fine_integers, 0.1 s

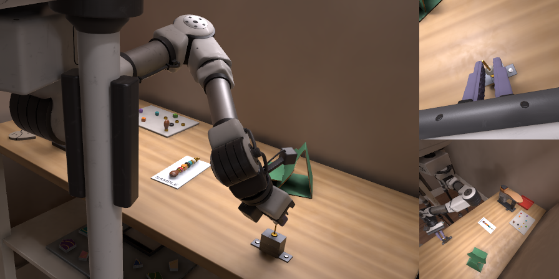R 407 -379 85, 57 -36 -74, -53 -85 0, 14. Base. Camera -351 -400 572, 89 20 -41, 26 -96 9
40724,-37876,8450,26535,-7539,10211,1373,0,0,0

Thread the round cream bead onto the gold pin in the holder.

40646,-37814,6322,26507,-7586,10192,0,-2,-4,1
